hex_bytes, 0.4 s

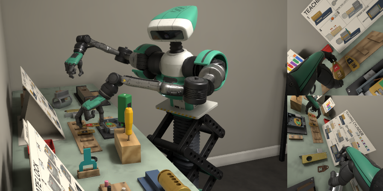R -367 397 1843, -1 100 0, -42 -1 -91, 30, tips 16 16 107, 16 78 108, 6 44 74, -10 41 66, -22 39 59. L -232 506 1416, -4 100 -1, 98 4 20, 69, tips 15 -5 124, 24 -89 125, 6 -90 125, -10 -40 59, -21 -40 53. Base. Camera 577, 0 26 97, 100 1 0

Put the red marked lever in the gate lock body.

800800800800800800B14800800800800800800800800800800800800800800800AC29EC7CF82D851DCC6F18008008008008008008008008008017F47EC7FA7F47F2800800800
